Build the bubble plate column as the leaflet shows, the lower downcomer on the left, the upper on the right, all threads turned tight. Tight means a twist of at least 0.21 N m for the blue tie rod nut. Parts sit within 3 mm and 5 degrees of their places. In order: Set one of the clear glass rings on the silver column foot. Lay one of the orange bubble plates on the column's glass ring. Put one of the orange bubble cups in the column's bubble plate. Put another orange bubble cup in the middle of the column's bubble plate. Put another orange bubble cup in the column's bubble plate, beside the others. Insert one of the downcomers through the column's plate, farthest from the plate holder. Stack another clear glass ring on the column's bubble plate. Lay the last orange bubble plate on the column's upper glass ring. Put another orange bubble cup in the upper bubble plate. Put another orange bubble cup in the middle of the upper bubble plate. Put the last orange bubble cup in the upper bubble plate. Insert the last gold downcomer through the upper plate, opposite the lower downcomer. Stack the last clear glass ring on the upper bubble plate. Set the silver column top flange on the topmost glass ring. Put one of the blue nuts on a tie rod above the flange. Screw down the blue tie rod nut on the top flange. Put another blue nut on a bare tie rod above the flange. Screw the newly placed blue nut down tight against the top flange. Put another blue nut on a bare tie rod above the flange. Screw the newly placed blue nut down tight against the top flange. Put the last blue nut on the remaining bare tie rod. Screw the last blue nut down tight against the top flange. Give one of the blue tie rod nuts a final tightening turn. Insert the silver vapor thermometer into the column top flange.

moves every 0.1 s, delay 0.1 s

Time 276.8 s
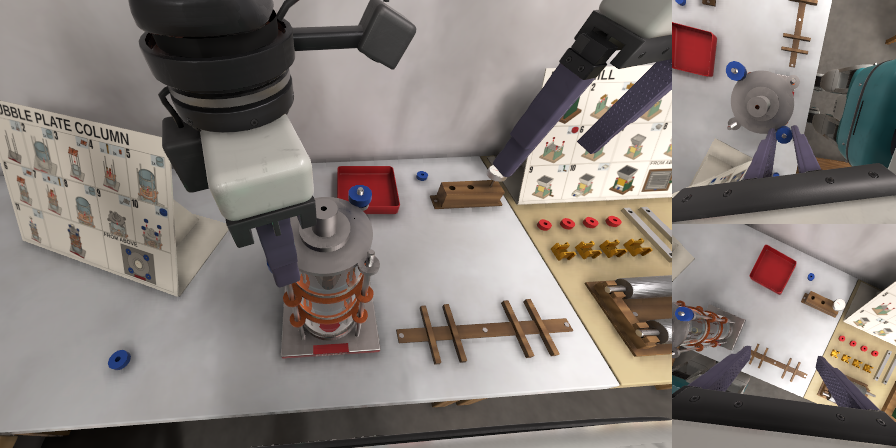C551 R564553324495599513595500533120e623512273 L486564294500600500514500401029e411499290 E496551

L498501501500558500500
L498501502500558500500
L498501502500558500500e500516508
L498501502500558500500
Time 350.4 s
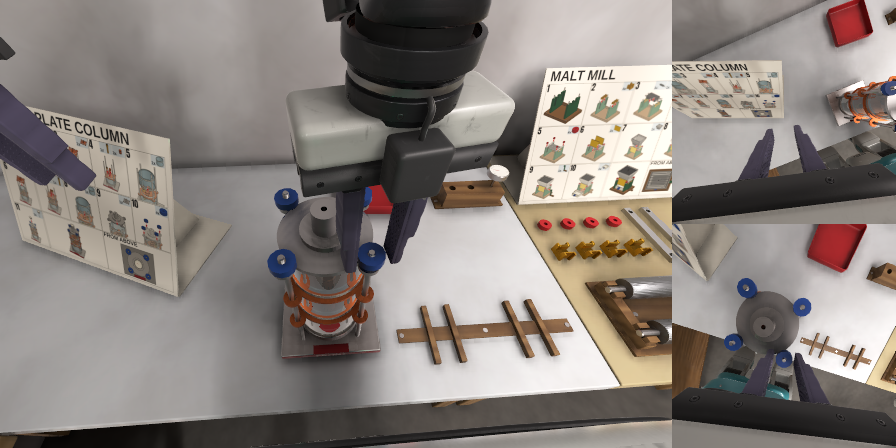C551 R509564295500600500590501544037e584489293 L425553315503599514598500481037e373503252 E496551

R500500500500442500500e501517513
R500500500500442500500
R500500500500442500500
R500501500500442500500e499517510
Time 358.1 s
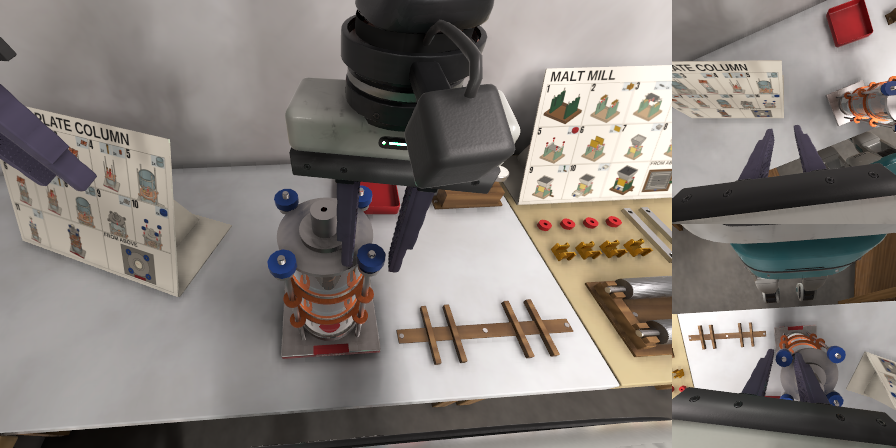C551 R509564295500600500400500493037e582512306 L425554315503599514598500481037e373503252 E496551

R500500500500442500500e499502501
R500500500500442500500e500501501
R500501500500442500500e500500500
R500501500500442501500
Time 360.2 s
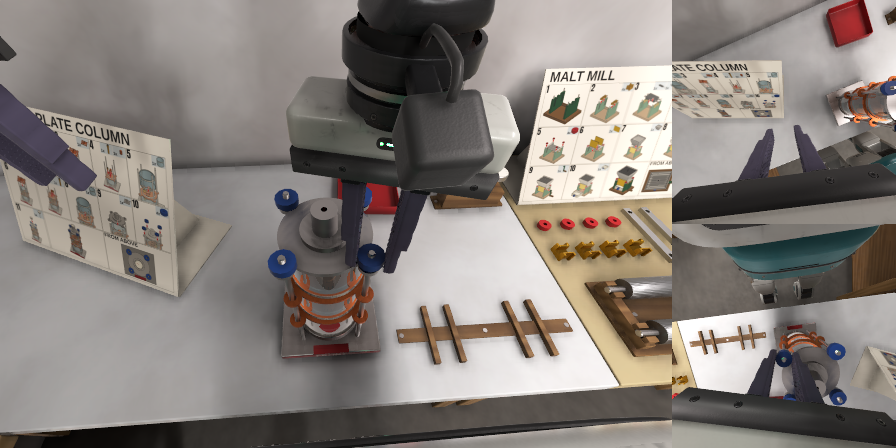C551 R509565295499600500410499543028e584501301 L425554315503599514598500481037e373503252 E496551

R500501501499558500500
R500501501499558500500e500482489
R500501501500558499500
R500501501500558499500e497481488
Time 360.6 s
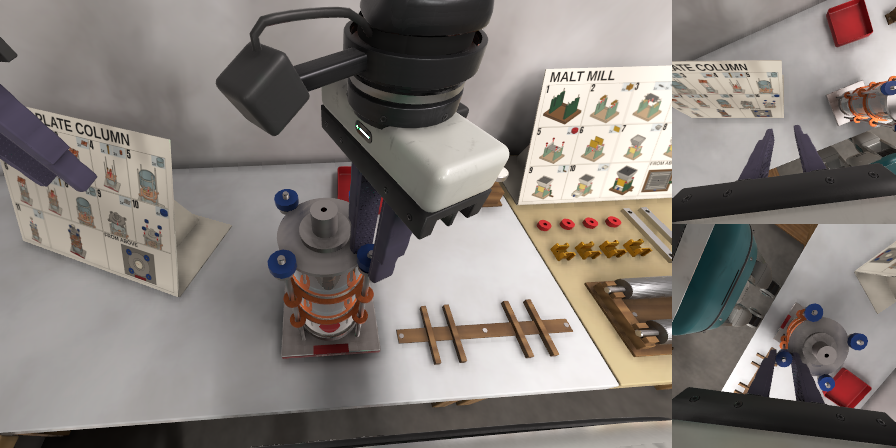C551 R509565295499600500476500597028e584493296 L425554315503599514598500481037e373503252 E496551

R500501501500558499500
R500501500500557500500e497481486
R500501500500557500500
R500501500500558500500e495481484
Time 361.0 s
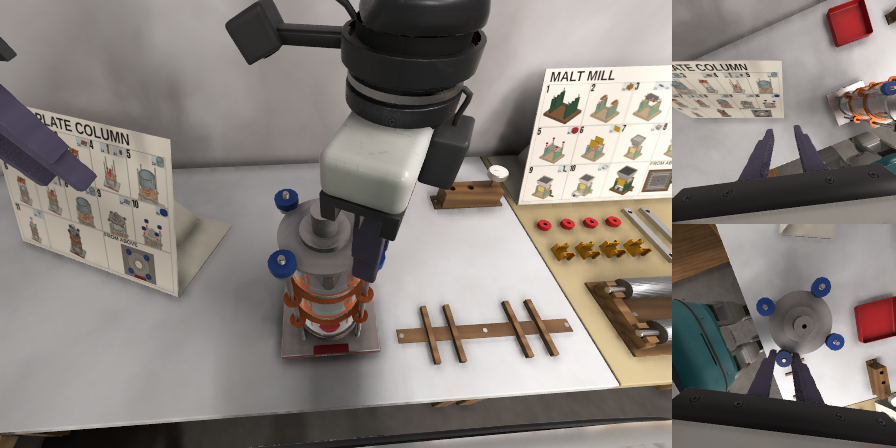C551 R509565295500600500559500581028e583485290 L425554315503599514598500481037e373503252 E496551

R500501500499558500500
R500501500499558500500e493480483
R500501500500558500500
R500501500500558500500e490481480
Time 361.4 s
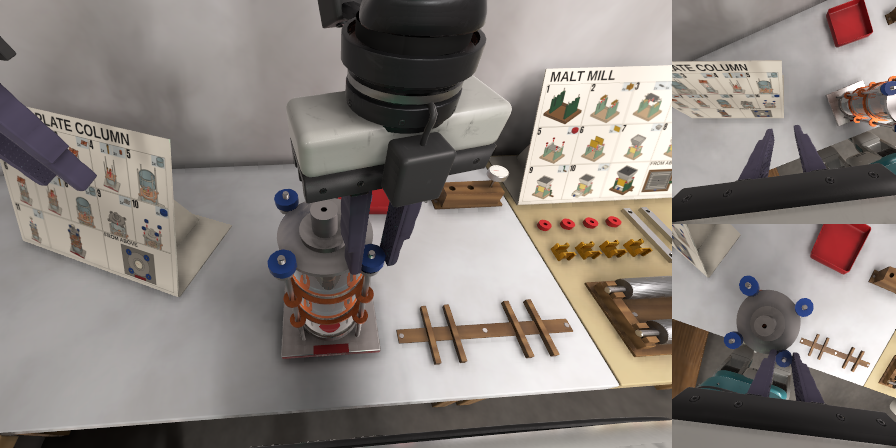C551 R509565295500600500600500505028e580477283 L425554315503599514598500481037e373503252 E496551

R500501500500558500500e493488487
R500501500500558500500e497496496
R500501500500558500500e499500500
R500501500500554500510
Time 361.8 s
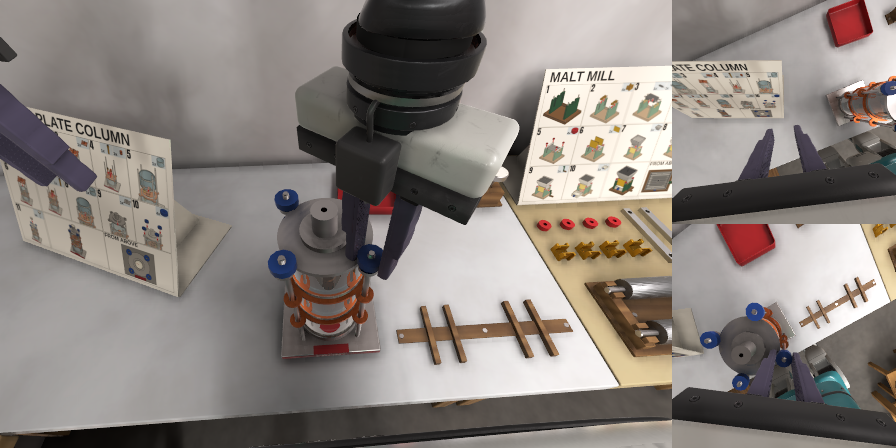C551 R509565295500600500566500425028e579473279 L425554315503599514598500481037e373503252 E496551

R500501501500533500509
R500500501500511500500
hold
R500500500500495500500
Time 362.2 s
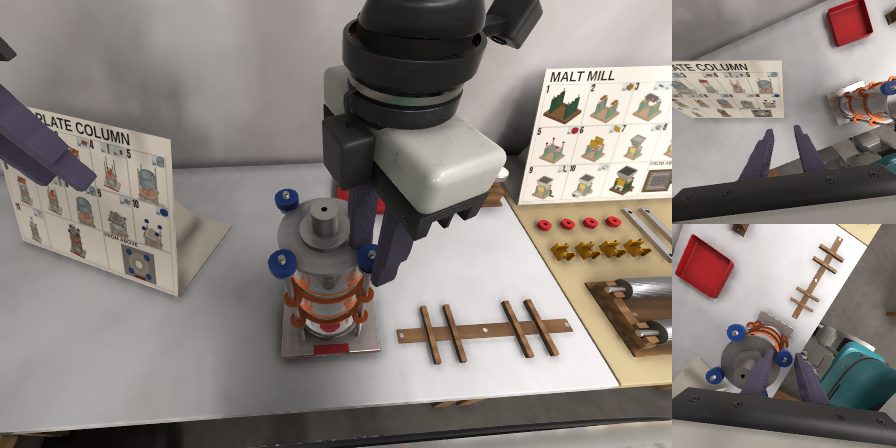C551 R509565295500600500541500409037e578472277 L425554315503599514598500481037e373503252 E496551

R500500499500475500500
R500500499500453500500
R500500501500444500500
R500500501500443500500e506519519
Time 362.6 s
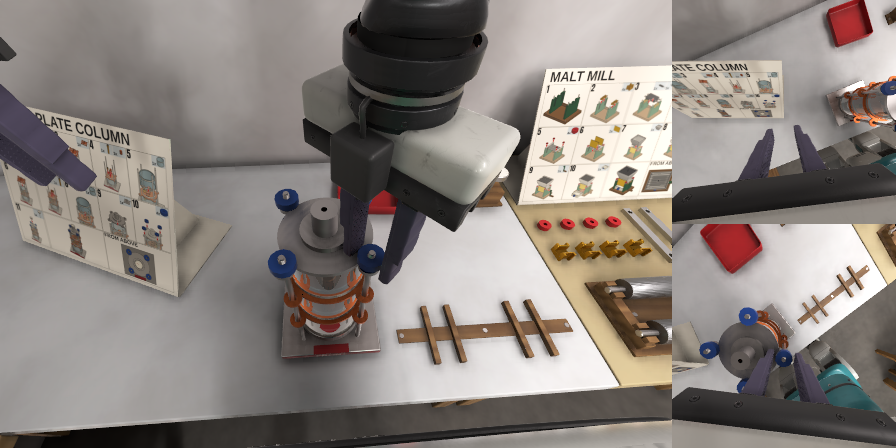C551 R509565295499600500585500448037e581478284 L425554315503599514598500481037e373503252 E496551

R500500500500442500500
R500500500500442500500e504519516
R500501500500442500500
R500501500500442500500e502518514
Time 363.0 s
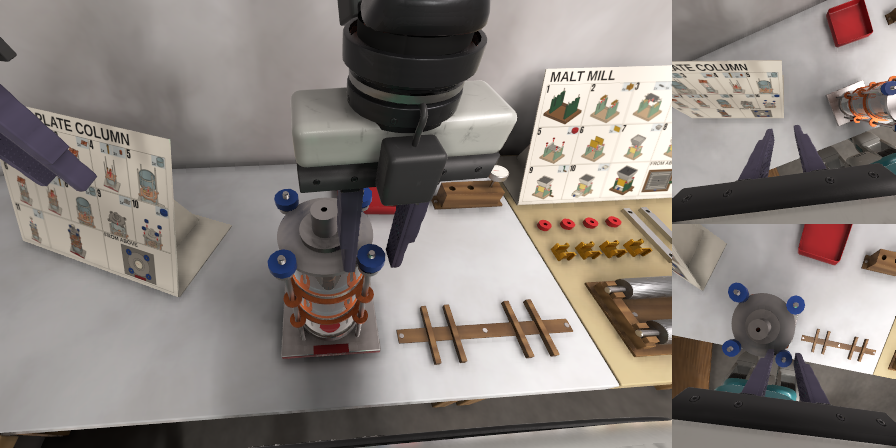C551 R509565295499600500594501533037e584487292 L425554315503599514598500481037e373503252 E496551

R500500500500442500500
R500500500501443500500
R500500500501443500500e500517511
R500500500500442500500
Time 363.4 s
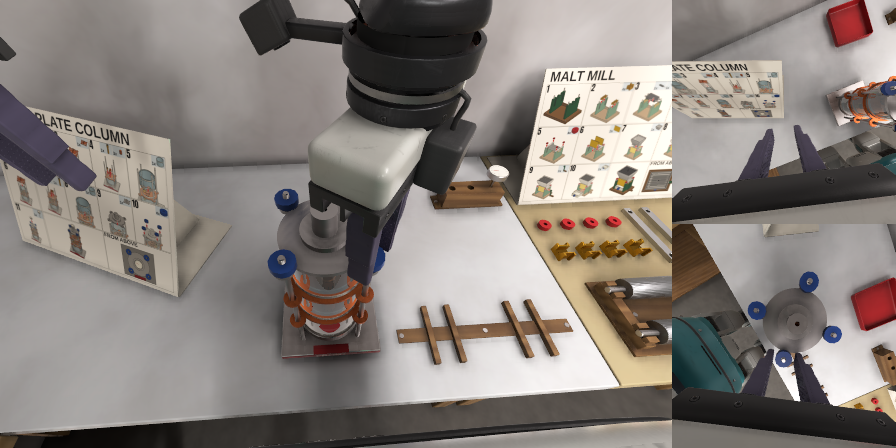C551 R509565295499600500534500594037e584495297 L425554315503599514598500481037e373503252 E496551

R500500500500442500500e498516510
R500501500500442500500
R500501499500442500500
R500500500501442500500e497515508
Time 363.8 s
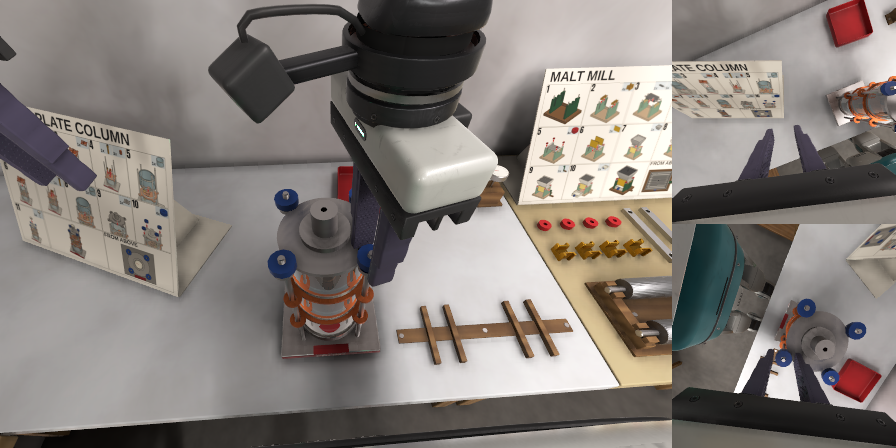C551 R509565295500600499449500586037e584503302 L425554315503599514598500481037e373503252 E496551

R500500500501442500500
R500500500500442500500e497515507
R500500500500442500500
R500500500500443500500e496514506
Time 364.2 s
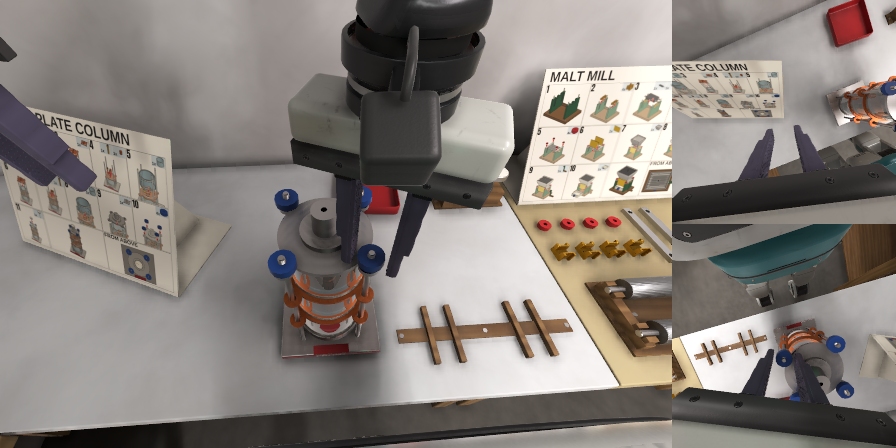C551 R509565295500600500401500514037e583510305 L425554315503599514598500481037e373503252 E496551

R500500500500443500500
R499500500500442500500e499504502
R500501500500442500500e500500500
R500500500500442500500
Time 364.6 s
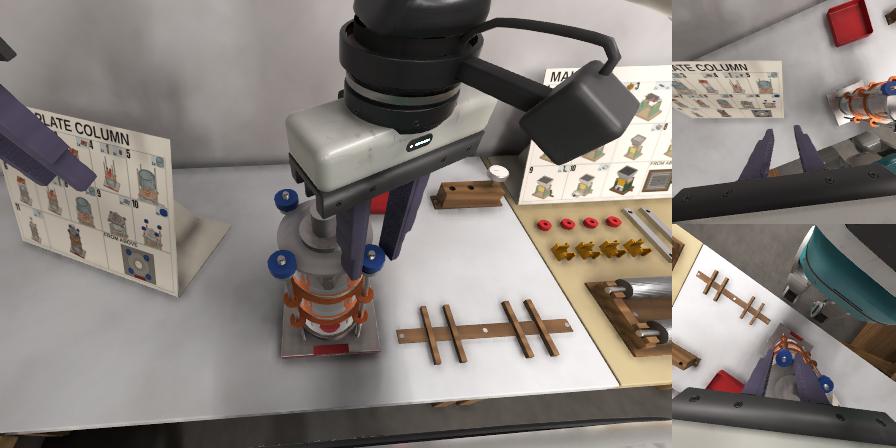C551 R509565295500600500426500433037e582513306 L425554315503599514598500481037e373503252 E496551

R500500500500442500500
R500500500500446501478e497513504
R500500500500467500500
R500500500500489500500
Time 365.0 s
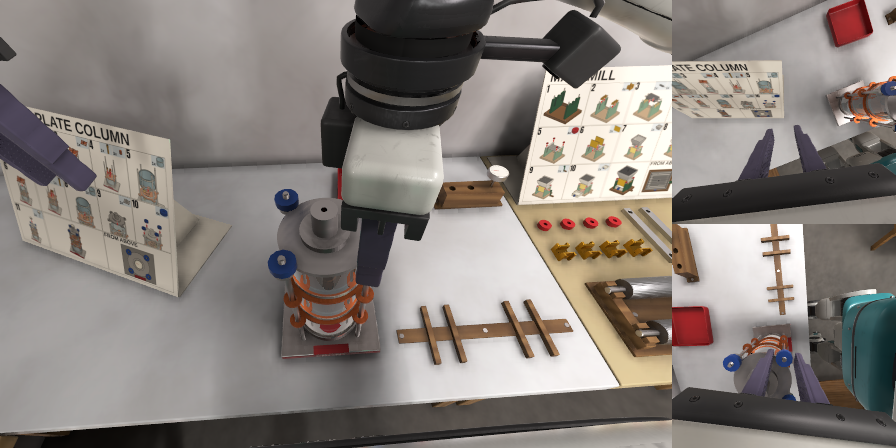C551 R509565295500600500489500401037e580518308 L425554315503599514598500481037e373503252 E496551

hold
hold
hold
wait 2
R500500501500525500500
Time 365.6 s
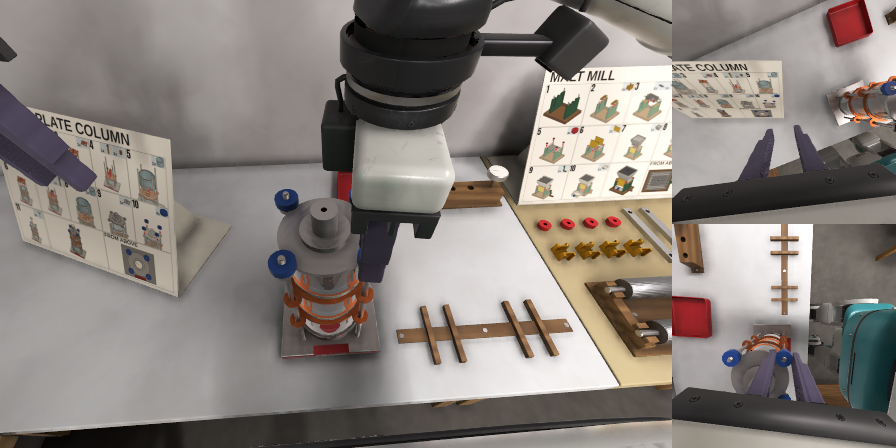C551 R509565295500600500491500400029e580518308 L425554315503599514598500481037e373503252 E496551

R500500500500549500500e508477492
R500500500500557500500e509471489
R500500500500558500500
R500500500500558500500e504482492
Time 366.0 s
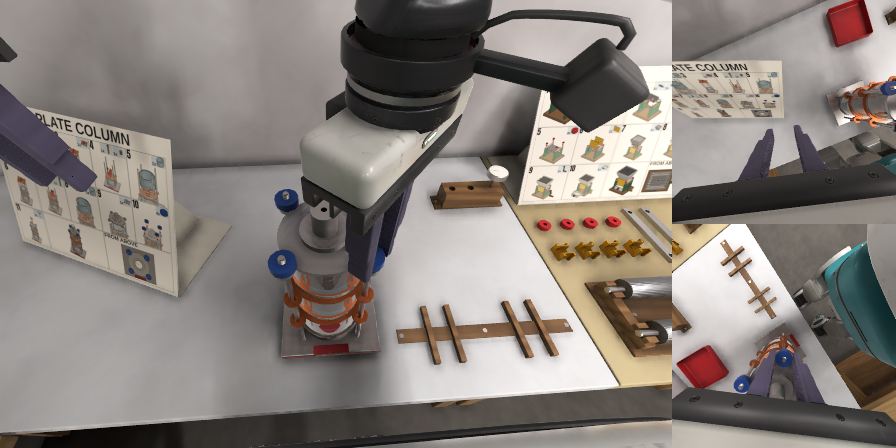C551 R509565295500600500422500438029e583509305 L425554315503599514598500481037e373503252 E496551

R500500500500558500500
R500500500500558500500e502483492
R500500500500558500500
R500500500500558500500
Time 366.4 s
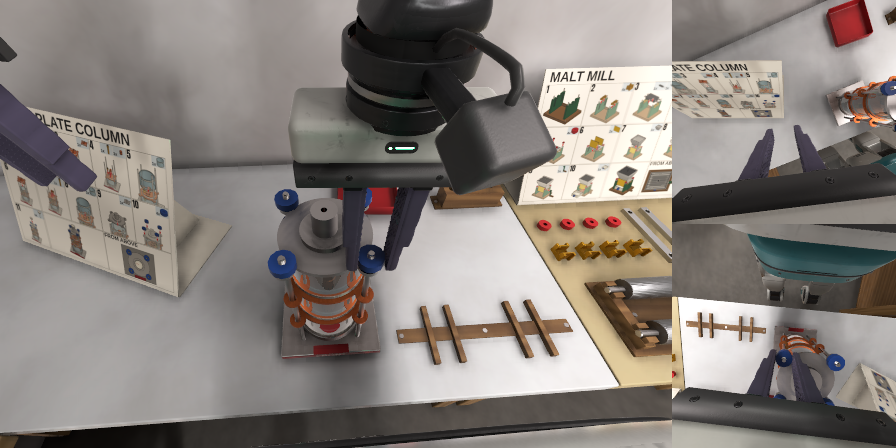C551 R509565295500600500402500522029e584502301 L425554315503599514598500481037e373503252 E496551

R500500500500558500500
R500500500500558500500
R500501500499558500500e500484490
R500501500499558500500
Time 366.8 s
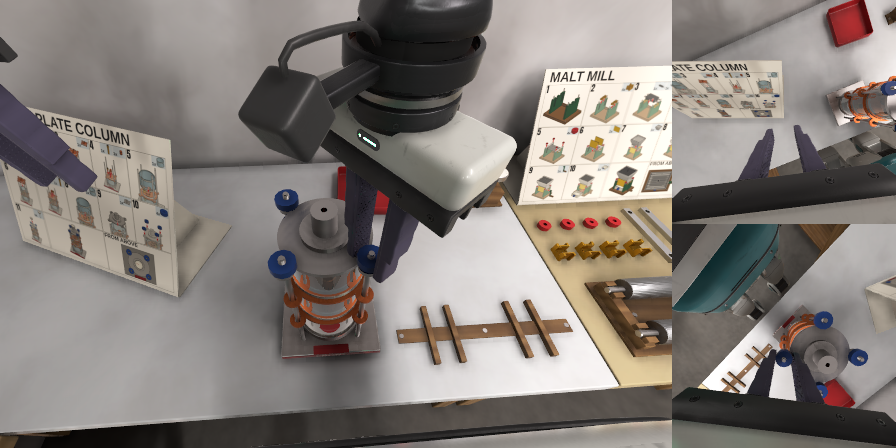C551 R509565295500600500455500589029e584496298 L425554315503599514598500481037e373503252 E496551

R500501500500558500500
R500501500500557499500e497481488
R500501500499557500500
R500501501499558500500e496481486
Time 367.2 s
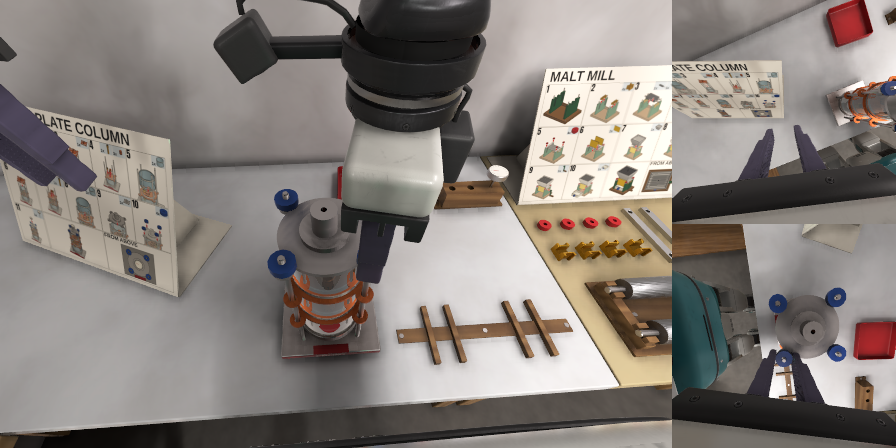C551 R509565295500600500540500592029e584488293 L425554315503599514598500481037e373503252 E496551

R500501501499558500500
R500501501500558500500e494481484
R500501501500558500500
R500501501500558500500e492481481
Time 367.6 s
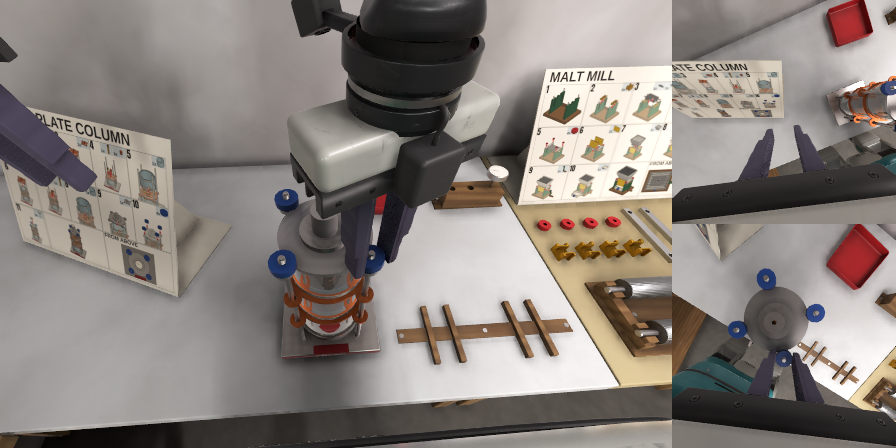C551 R509565295500600500596500526029e582479286 L425554315503599514598500481037e373503252 E496551

R500501501500558500500
R500501501500558500500
R500500501500558500500e495492493
R500501501500558499500e498499500
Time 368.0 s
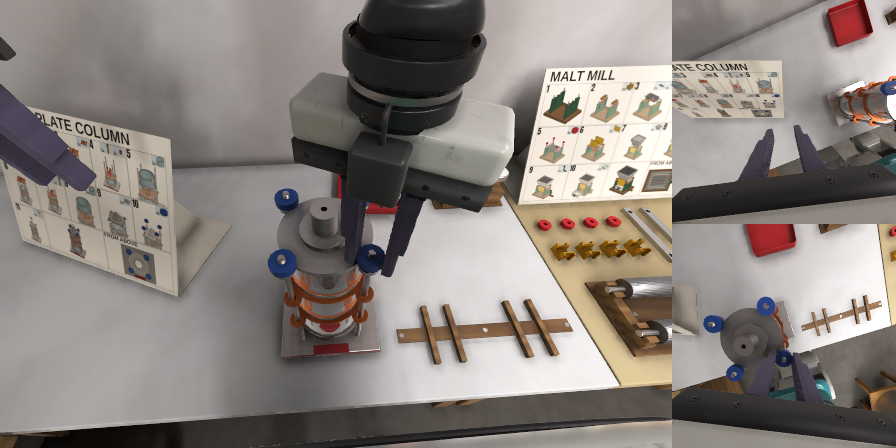C551 R509565295499600500581500442029e579473279 L425554315503599514598500481037e373503252 E496551

R500500501500553500510
R500500501500533500508
hold
R500500501500502500500
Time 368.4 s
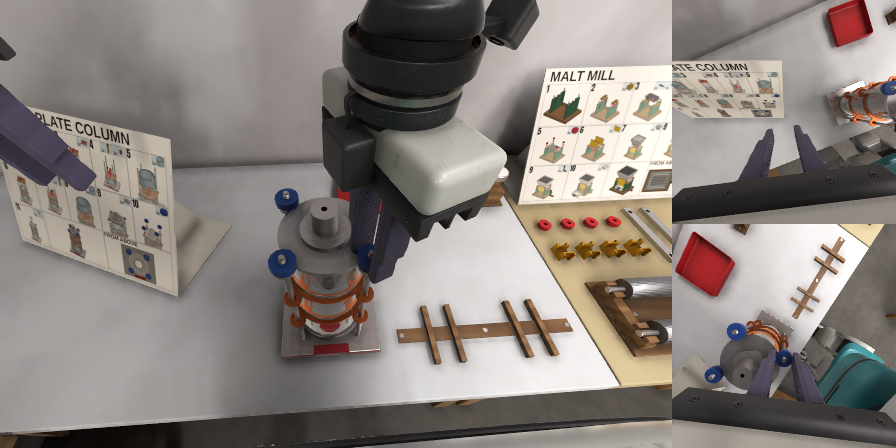C551 R509565295499600500542500409039e578471277 L425554315503599514598500481037e373503252 E496551

R500500500500496500500
R500500499500476500500
R500500499500455500500
R501501501500446500500e508518520
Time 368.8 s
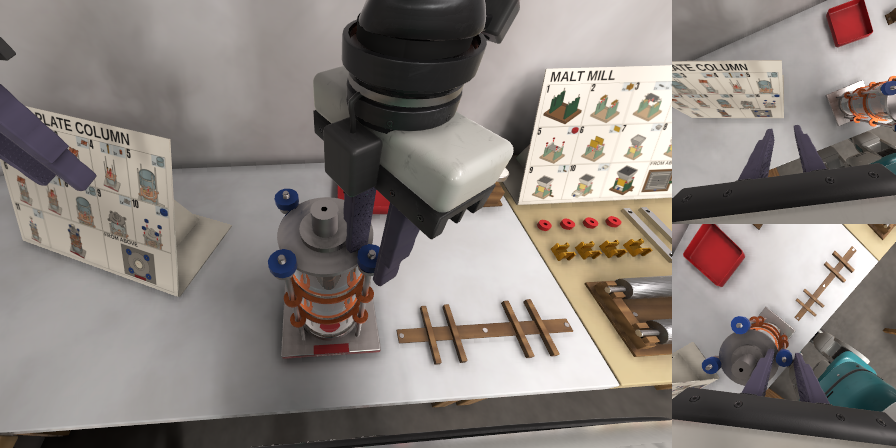C551 R509565295499600500571500429037e580475281 L425553315503599514598500481037e373503252 E496551

R500501501500445499500
R500500499500444500500
R500500499500444500500e506518515
R500500500500445500500
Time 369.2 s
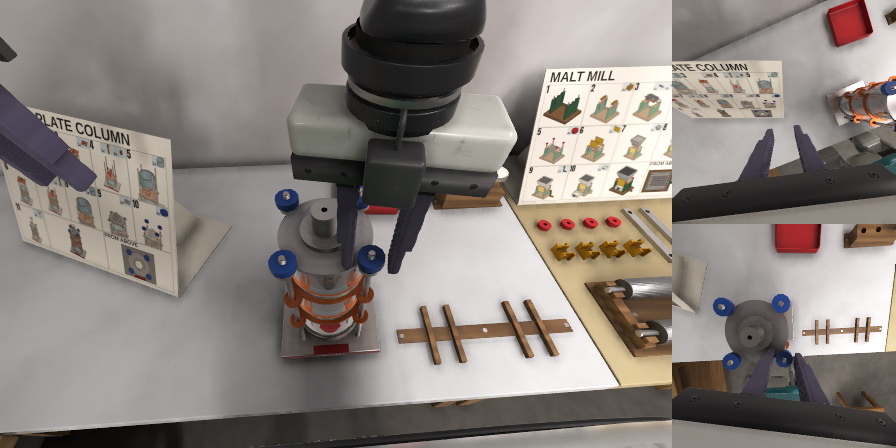C551 R509565295500600500600500507037e583483289 L425554315503599514598500481037e373503252 E496551

R499500500500445500500
R500500500500445500500e502517513
R501500500500445500500
R500500500500444500500e501516511
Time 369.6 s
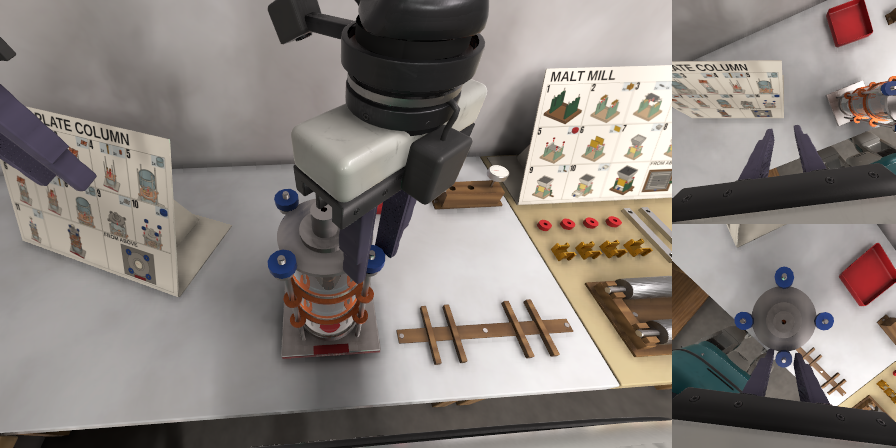C551 R509565295500600500561500579037e584492295 L425554315503599514598500481037e373503252 E496551

R500501500500444500500
R500500500501445500500
R500500500501445500500e499515509
R500500500500445500500
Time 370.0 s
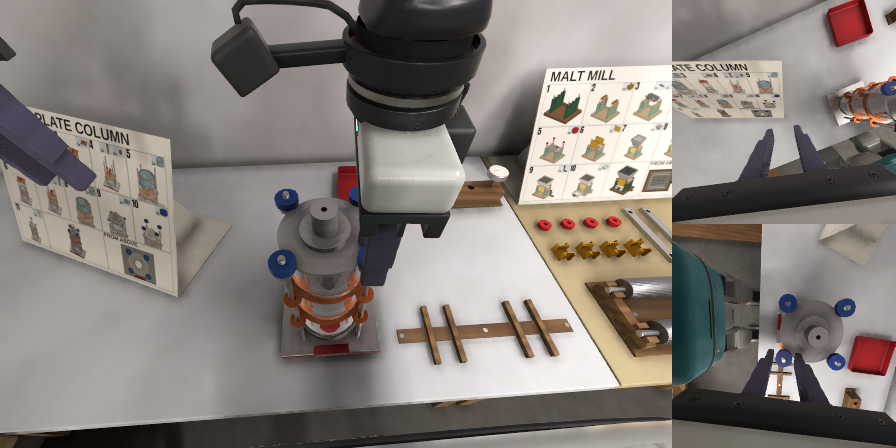C551 R509565295500600500481500598037e584499300 L425554315503599514598500481037e373503252 E496551

R499500500500444500500e498516509
R499501500500444500500
R500501500500445500500e497514507
R500500500500445500500
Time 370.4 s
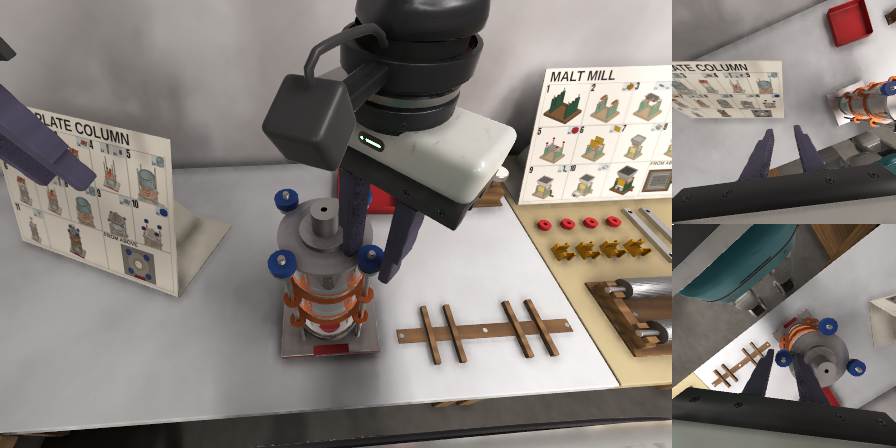C551 R509565295500600499414500550037e583506303 L425554315503599514598500481037e373503252 E496551

R500499500501448500478
R500500500500468500500
R500501500500489500500
hold
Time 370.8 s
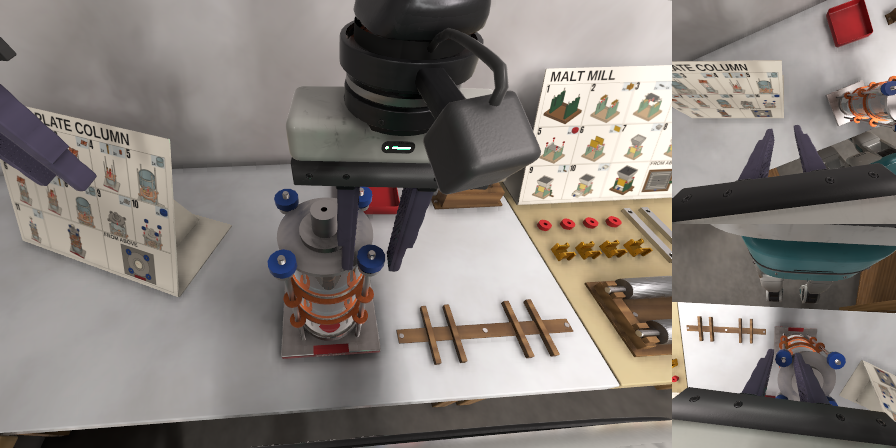C551 R509565295500600500400500503029e582511305 L425554315503599514598500481037e373503252 E496551

hold
R500500500
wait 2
R500500500500524500500e503491496
R500500500500547500500
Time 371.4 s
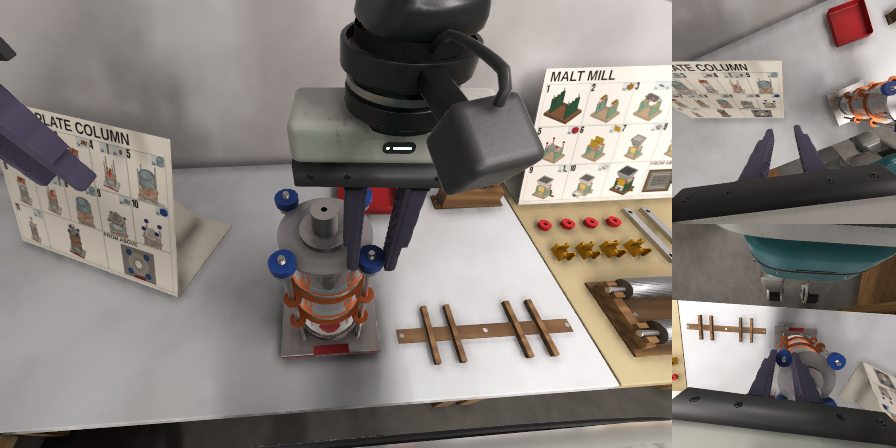C551 R509565295500600500401500517027e583509305 L425554315503599514598500481037e373503252 E496551

R500500500500554500500e503484493
R500500500500554500500
R499500500500555500500e502484492
R499500500500555500500
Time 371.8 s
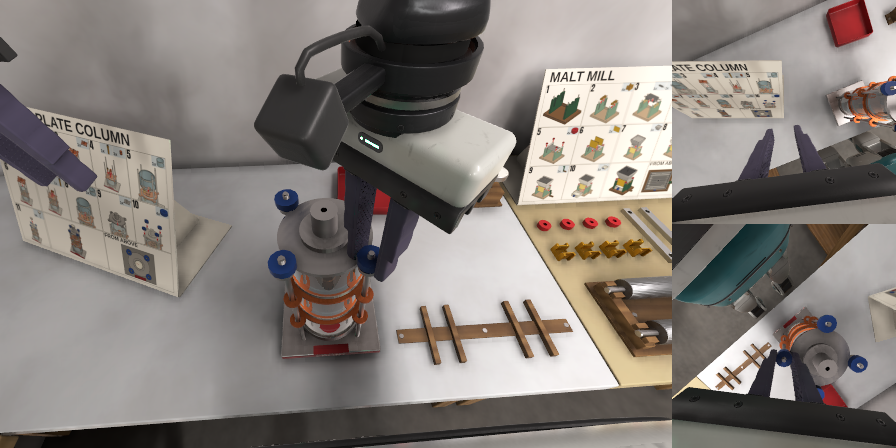C551 R509565295500600500446500584027e584502302 L425554315503599514598500481037e373503252 E496551

R499500500500555500500e501483491
R499500500500555500500
R499500500500555500500e500483490
R499500501500554500500
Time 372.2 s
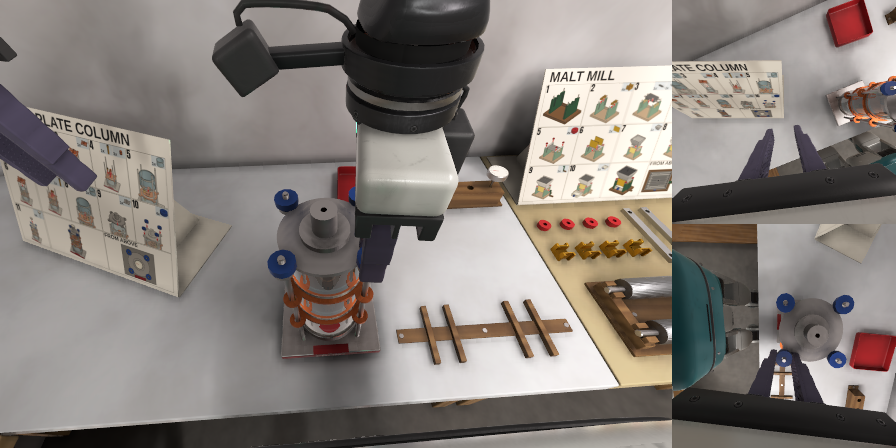C551 R509565295500600500527500596027e584495297 L425554315503599514598500481037e373503252 E496551

R499500501500554500500e499483489
R499500501500555500500
R499500501500555500500e497482487
R499500501500553500500
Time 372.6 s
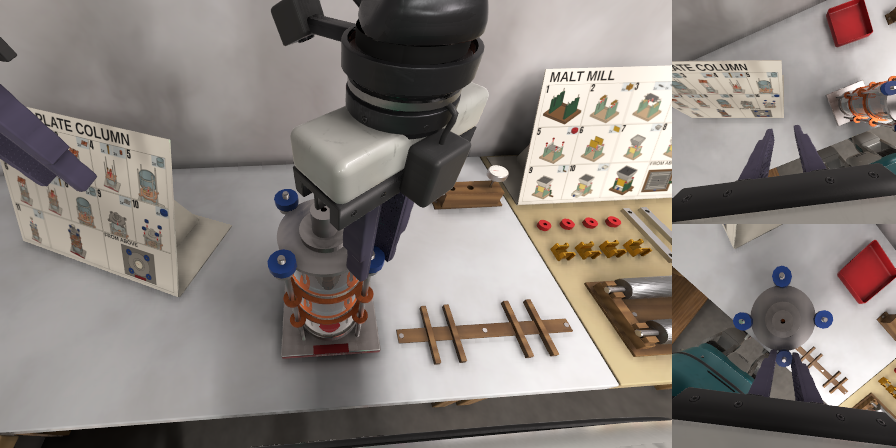C551 R509565295500600500589500545027e583487292 L425554315503599514598500481037e373503252 E496551

R500500501500544500500
R500500501500535500500e497488490
R500500501500531500500
R500500501500530500500
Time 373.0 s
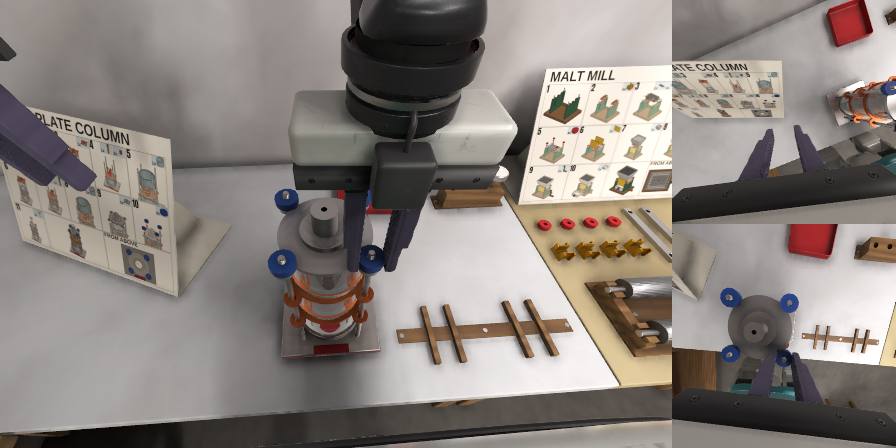C551 R509565295500600500599500489027e582482288 L425554315503599514598500481037e373503252 E496551

R500500501500530500500e496489491
R500500501500529500500
R500500501500522500500
R500500501500515500500
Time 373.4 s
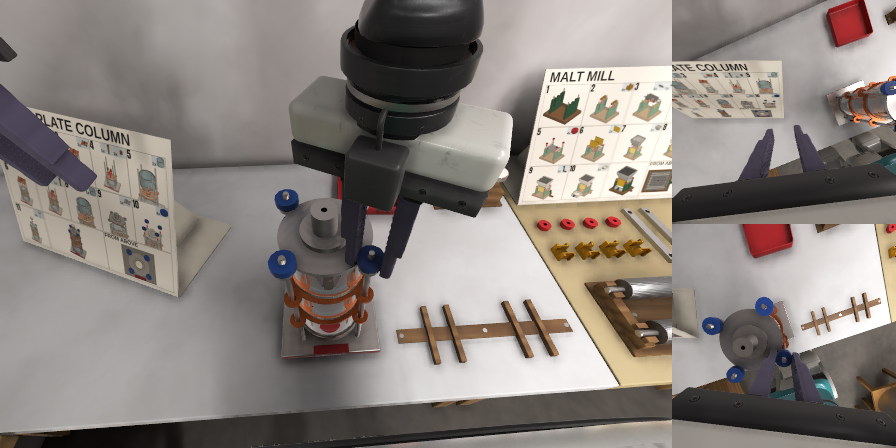C551 R509565295500600500588500453027e581478285 L425554315503599514598500481037e373503252 E496551

R500500501500513500500
R500500501500512500500
R500500501500512500500
R500500501500512500500e497494494
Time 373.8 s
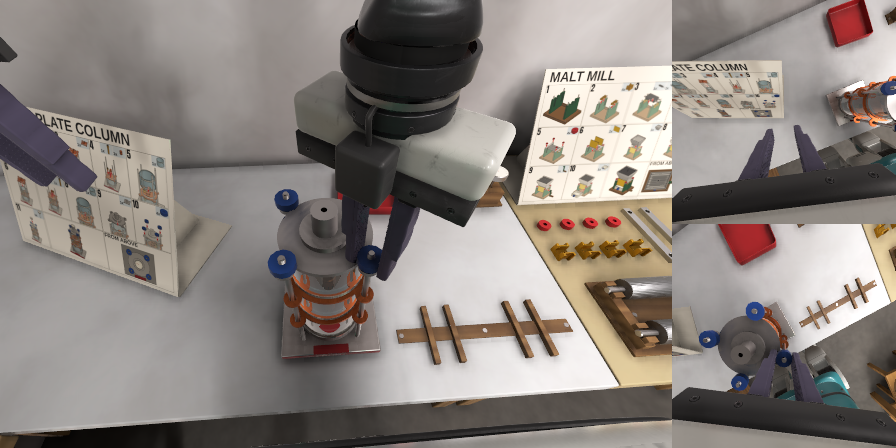C551 R509565295500600500580500440027e580477284 L425554315503599514598500481037e373503252 E496551

R500500501500512500500
R500500501500512500500
R500500500500511500500
R500500500500511500500
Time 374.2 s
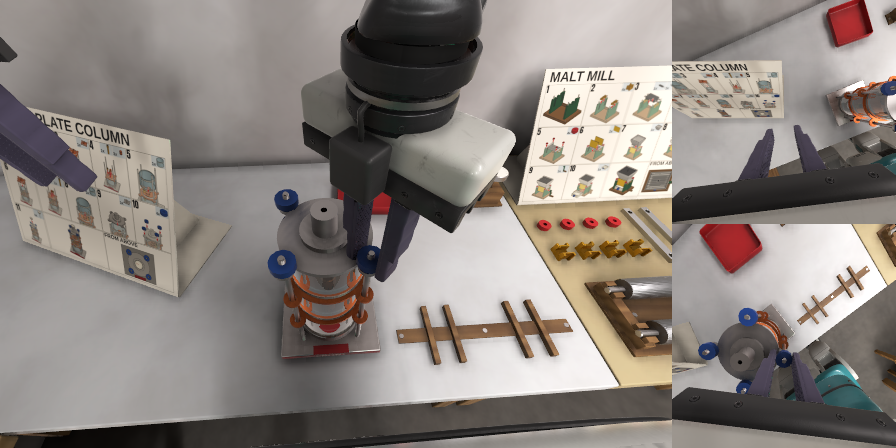C551 R509565295500600500570500428028e579475282 L425554315503599514598500481037e373503252 E496551

R499500500500511500500
R499500500500511500500
hold
R500500500500503500500 L500500500
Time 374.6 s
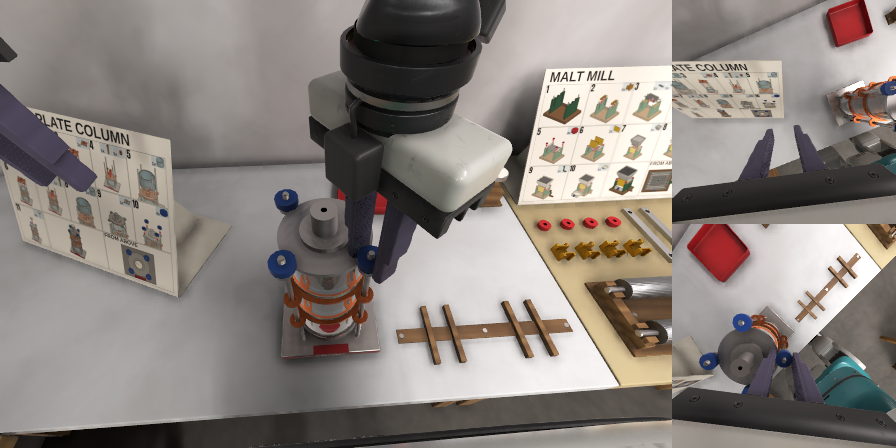C551 R509565295500600500560500420029e579474281 L425554315503599514598500481037e373503252 E496551

hold
hold
R500500500500501500510
R500500500500501500508
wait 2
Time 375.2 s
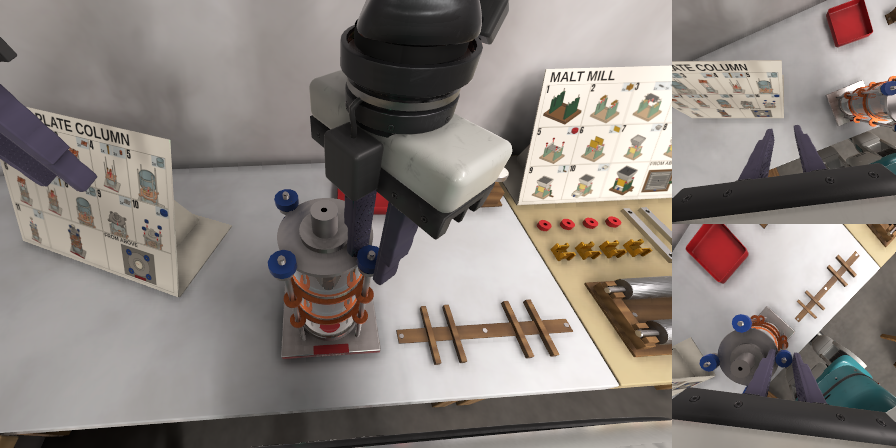C551 R509565295500600500560500420037e579474280 L425554315503599514598500481037e373503252 E496551

hold
hold
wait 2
R500488501
R500476502500500500503
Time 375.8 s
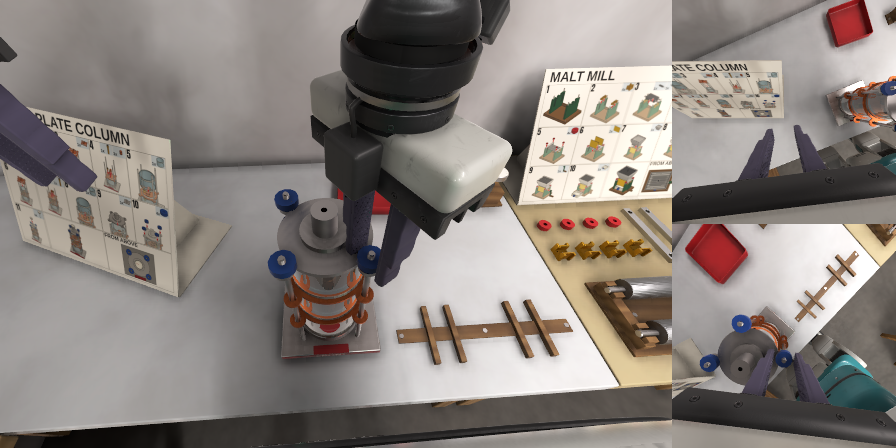C551 R509563295500600500559500419037e579474280 L425554315503599514598500481037e373503252 E496551

R499470505500497500500e504496492
R499471509500493500500e502498496
R499478513500482500500e502504505
R499488515500472500500e502510513
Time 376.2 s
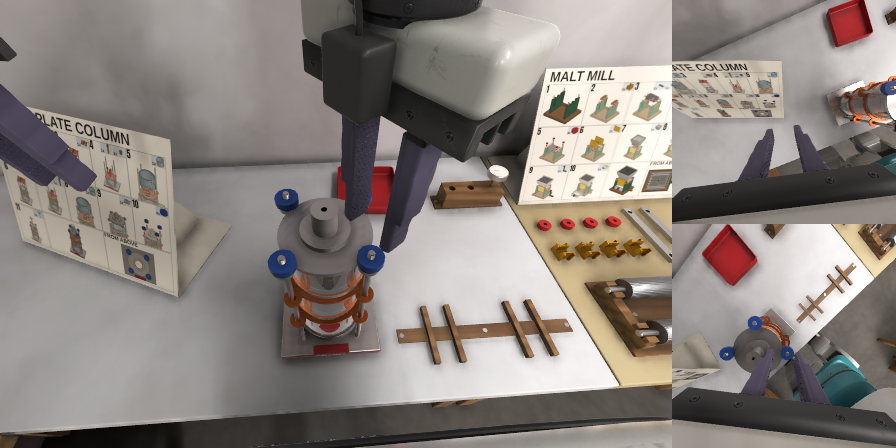C551 R509551299500600500570500429040e581474279 L425554315503599514598500481037e373503252 E496551

R500494515500466500500e501513515
R500496514500464500500e500513515
R499497513500464500500
R499499513500464500500
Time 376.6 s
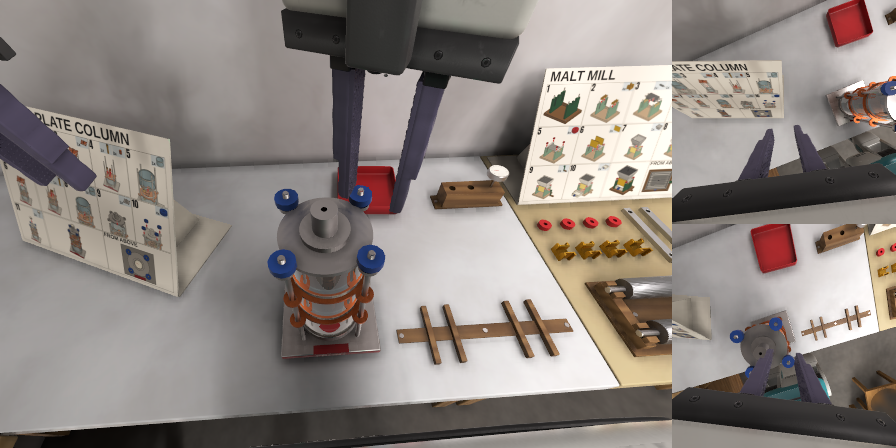C551 R509549305499600499597500474040e581480286 L425554315503599514598500481037e373503252 E496551

R499500514501464500500
R499499514501464500500e498511512
R499500513500464500500e497511511
R499502513500464500500e497512511
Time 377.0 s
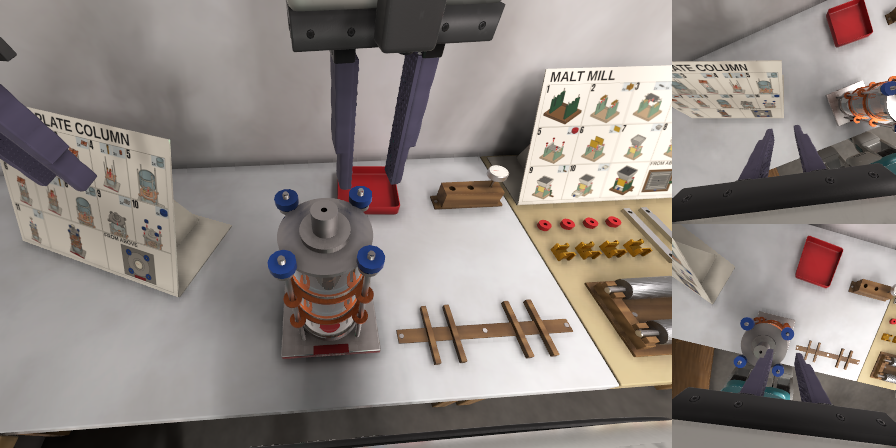C551 R508549311500600499596501529040e581486292 L425554315503599514598500481037e373503252 E496551

R499504514501464500500
R499507514501465500500
R499516512500471500500
R500523510500480500500
